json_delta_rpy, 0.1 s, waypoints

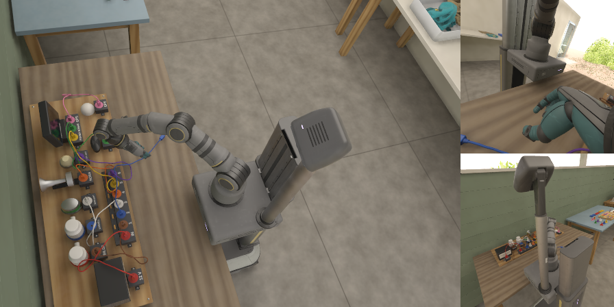R 333 -254 115, -46 -22 -86, -44 90 0, 16, tips 13 19 104, 13 60 105, 5 36 63. Base. Camera 480 496 1556, -30 -39 -87, -93 32 17

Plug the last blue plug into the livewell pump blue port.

{"arm": {"position": {"x": -32.0, "y": -49.8, "z": -20.9}, "rotation": {"roll": -4.6, "pitch": 8.9, "yaw": 6.2}, "grip": 0.21, "thumb": {"thumb_x": 0.5, "thumb_y": -0.4, "thumb_z": -0.4}, "middle": {"middle_x": 0.0, "middle_y": 0.1, "middle_z": 0.2}}, "base": {"forward": 0.0, "left": -0.2, "turn_left": 0.0}}
